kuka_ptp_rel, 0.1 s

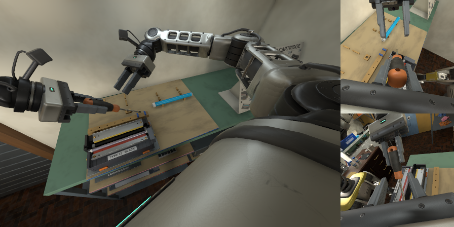R joints 79 50 -81 87 147 -74 -68, 437 -104 258, -29 86 -42, 95 21 -22, 46. L joints 115 33 -120 108 -40 31 133, 415 -20 246, 0 -72 -70, -100 0 0, 33. Torso joints 472. Base. Head -38 51. Camera 100 -46 499, 50 -38 -78, -61 -79 0

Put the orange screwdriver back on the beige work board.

R: PTP_REL {A1 -0.68, A2 -0.57, A3 -0.06, A4 1.13, A5 -0.64, A6 1.68, A7 0.43}
L: GRIP(0.3)
